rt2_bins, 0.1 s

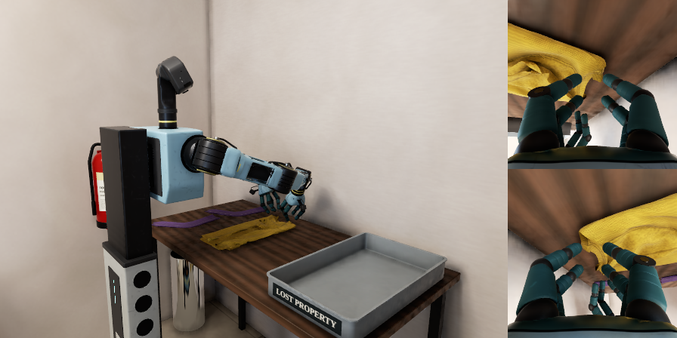R 622 -43 60, 13 39 -91, -94 34 2, 27, tips 19 -22 131, 19 22 131, -19 22 131, -19 -22 131. L 628 81 60, 13 -39 -91, 94 34 -1, 28, tips 19 22 131, 19 -22 131, -19 -22 131, -19 22 131. Base. Camera -483 -1104 562, 63 75 -18, 77 -64 0

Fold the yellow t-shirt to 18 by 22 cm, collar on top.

0 130 129 126 128 129 128 193 128 128 128 128 128 128 128 128 128 128 128 128 130 127 125 127 130 128 192 128 128 128 128 128 128 128 128 128 128 128 128 128 128 128
